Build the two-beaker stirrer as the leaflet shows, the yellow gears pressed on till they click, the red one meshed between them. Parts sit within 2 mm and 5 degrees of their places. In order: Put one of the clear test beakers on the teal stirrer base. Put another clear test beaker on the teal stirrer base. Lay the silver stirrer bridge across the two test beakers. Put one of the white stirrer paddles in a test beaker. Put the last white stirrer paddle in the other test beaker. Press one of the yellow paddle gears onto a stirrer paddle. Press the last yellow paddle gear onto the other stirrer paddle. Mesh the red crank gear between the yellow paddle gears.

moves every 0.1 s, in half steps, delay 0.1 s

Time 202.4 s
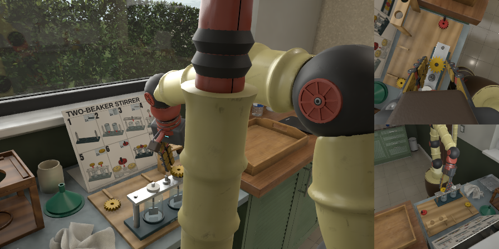C522 R501611429517592534590499457052e548522322

R504508498
R504508498
R501510497
R501516497
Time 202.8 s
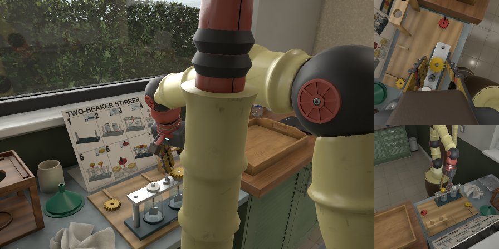C522 R501613429516592535591500457052e548522322

R502520499500502500500
R502524499
R502524499498500501500
hold
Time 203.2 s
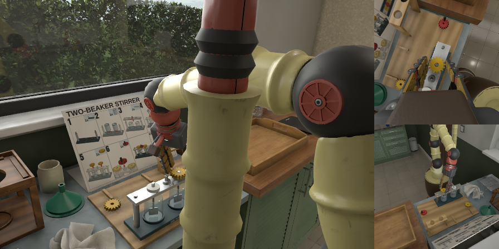C522 R501613429517592536590500457052e547523322

hold
hold
R504510498
R504502498498500501510
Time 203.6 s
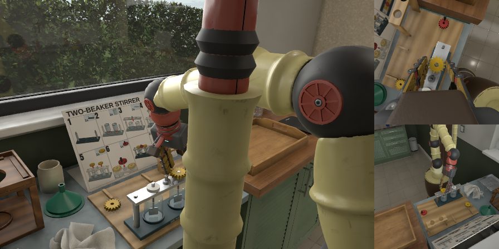C522 R501614429517592536590500457052e547523322

R503500496498500501508
hold
R503498496
hold
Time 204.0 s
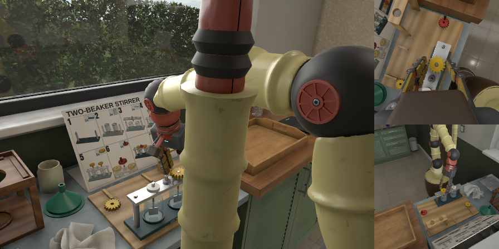C522 R501614429517592535590500457060e547523322

hold
hold
hold
R502482499
R497464499500500500505
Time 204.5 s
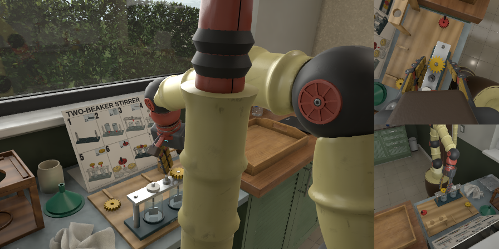C522 R501614429516592535590500457060e548523322

R475452499500502500500
R449454502498504501500
R420470501498506501500
R404494498497510504500
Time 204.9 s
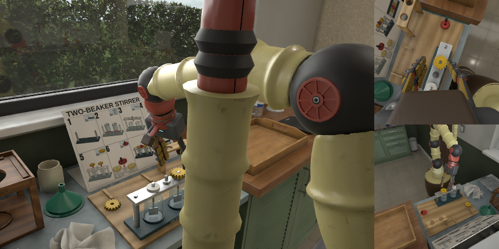C522 R496606429517592535590500456060e546522324

R400526493498510505500
R405550491497510508500
R411564485499508507500
R413568484498508505500
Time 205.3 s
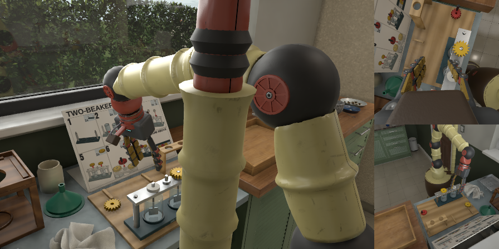C522 R475610429517593532586501450065e535524333

R413566484499508503500
R415564483499508498500
R425558485500506496500
R440550488500504496500
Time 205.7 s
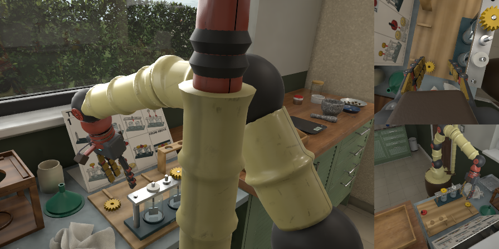C522 R457624426519593530583501444065e522529341

R461540495
R481532498500500500500
R496518500
hold
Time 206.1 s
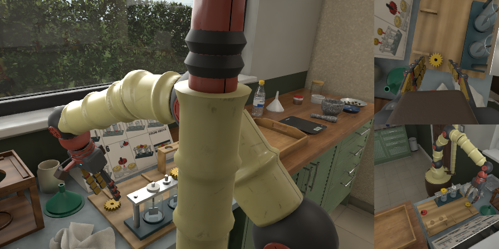C522 R447634425522593530582499443065e512534346

hold
hold
hold
R505512506
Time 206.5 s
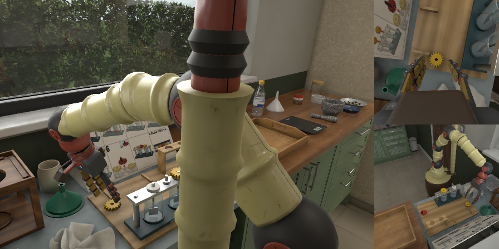C522 R447635425522593530582499443065e512534346

R509526513501502502500
R512534514
R511530512
R511524508
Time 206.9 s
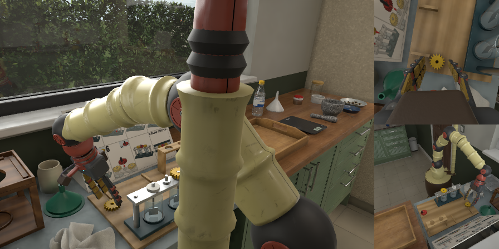C522 R448640428522593530581499442065e511535348

R507516505
R505508502
hold
hold
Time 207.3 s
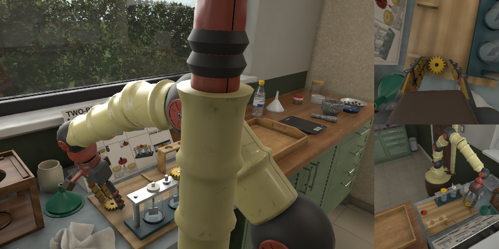C522 R449644429522593530581499442065e510536349

R502494499500500500475
R502496499
hold
hold
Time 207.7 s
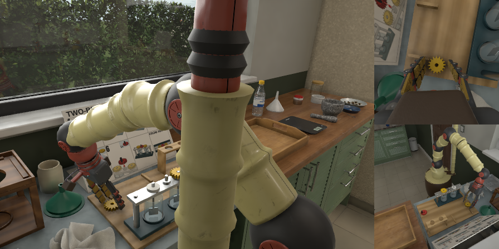C522 R449644429522593530581499442065e510536349

hold
hold
hold
hold
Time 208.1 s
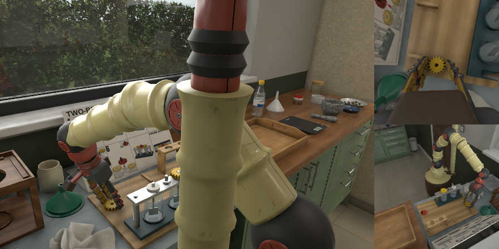C522 R449644429522593530581499442053e510536349

hold
hold
hold
hold
R504478498
